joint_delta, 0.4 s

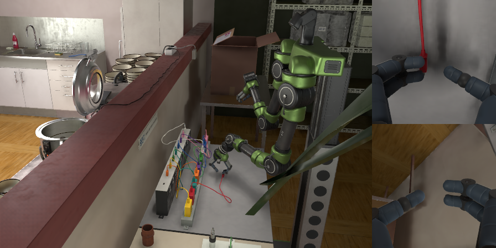R joints 61 12 123 -25 -97 -112, 307 -670 290, 39 -25 -88, 65 76 7, 25, tips 0 -22 130, 12 21 131, -12 20 131. L joints -50 3 91 -26 -64 -136, 404 -99 25, -2 1 -100, 98 -20 -2, 26, tips 0 22 130, 12 -21 131, -12 -21 131. Torso joints 697. Base. Camera 321 1699 1097, 15 -91 -39, -99 -17 1

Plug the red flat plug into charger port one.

R500500500500500500499t500500500i500500500m500500500 L433431535329575647496t500497499i500502499m500503499 B500500500
